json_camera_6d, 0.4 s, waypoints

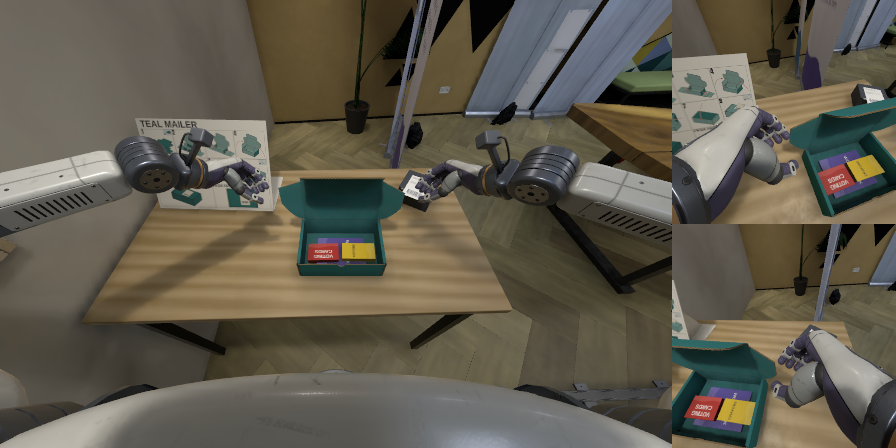R 210 -76 543, -62 43 66, 18 -74 65, 28, tips 15 27 123, 21 69 125, 4 71 125, -12 73 122, -28 75 109. L -186 -78 553, 59 53 61, 2 74 -67, 35, tips 15 -22 124, 21 -71 125, 4 -73 125, -13 -73 121, -28 -75 109. Base. Head 0 52. Camera 1400, 0 -62 -79
{"right": {"position": [0.210, -0.076, 0.543], "rotation": [-0.766, -0.518, -0.381, 0.178, -0.740, 0.648], "gripper": 0.028, "thumb": [0.015, 0.027, 0.123], "index": [0.021, 0.069, 0.125], "middle": [0.004, 0.071, 0.125], "ring": [-0.012, 0.073, 0.122], "little": [-0.028, 0.075, 0.109]}, "left": {"position": [-0.186, -0.078, 0.553], "rotation": [0.807, -0.409, -0.426, 0.025, 0.744, -0.667], "gripper": 0.035, "thumb": [0.015, -0.022, 0.124], "index": [0.021, -0.071, 0.125], "middle": [0.004, -0.073, 0.125], "ring": [-0.013, -0.073, 0.121], "little": [-0.028, -0.075, 0.109]}, "base": [0.000, 0.000, 0.000], "head": [0.001, 0.907]}

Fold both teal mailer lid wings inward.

{"right": {"position": [0.208, -0.113, 0.562], "rotation": [-0.677, -0.631, -0.379, 0.280, -0.697, 0.661], "gripper": 0.036, "thumb": [0.015, 0.021, 0.124], "index": [0.021, 0.072, 0.126], "middle": [0.004, 0.073, 0.125], "ring": [-0.012, 0.073, 0.122], "little": [-0.028, 0.075, 0.109]}, "left": {"position": [-0.185, -0.130, 0.578], "rotation": [0.707, -0.501, -0.499, 0.027, 0.725, -0.688], "gripper": 0.036, "thumb": [0.015, -0.021, 0.124], "index": [0.021, -0.073, 0.125], "middle": [0.004, -0.071, 0.125], "ring": [-0.013, -0.073, 0.121], "little": [-0.028, -0.075, 0.110]}, "base": [0.000, 0.000, 0.001], "head": [0.008, 0.906]}
